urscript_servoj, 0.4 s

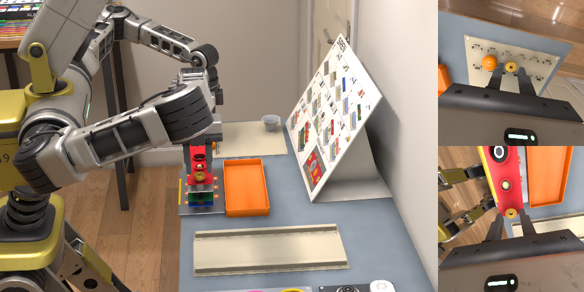R joints 114 17 -104 111 -70 76 -1, 343 -10 115, 0 0 -100, 100 -1 0, 34. L joints 113 72 -122 113 -88 78 35, 385 339 34, 0 0 -100, 7 100 0, 31. Torso joints 371. Base. Camera 306 -1413 912, 5 88 -47, 100 -8 -5
servoj([1.9922, 0.2966, -1.8158, 1.9303, -1.2210, 1.3339, -0.0166]) # right
rq_move(176) # right
servoj([1.9697, 1.2578, -2.1344, 1.9747, -1.5282, 1.3563, 0.6069]) # left
rq_move(183) # left
set_torso([0.371])
set_base([0.000, 0.000, 0.0000])

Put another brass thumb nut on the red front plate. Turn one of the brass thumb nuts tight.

servoj([1.9784, 0.2937, -1.8434, 1.9483, -1.2563, 1.2977, 0.0007]) # right
rq_move(213) # right
servoj([1.9280, 1.2488, -2.1489, 1.9682, -1.5568, 1.3080, 0.6219]) # left
rq_move(213) # left
